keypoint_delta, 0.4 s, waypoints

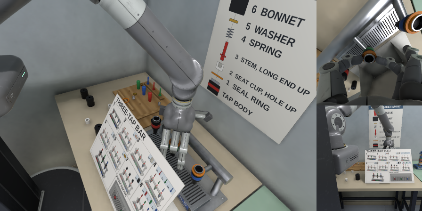R 91 536 432, -1 100 -4, -19 -4 -98, 33, tips 0 -29 158, 30 100 173, 0 27 160, -30 100 173. Camera 703, 4 65 76, 100 -6 0

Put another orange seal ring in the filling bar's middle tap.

R500500500501501504500500496t500498500i500500500m500502500r500500500
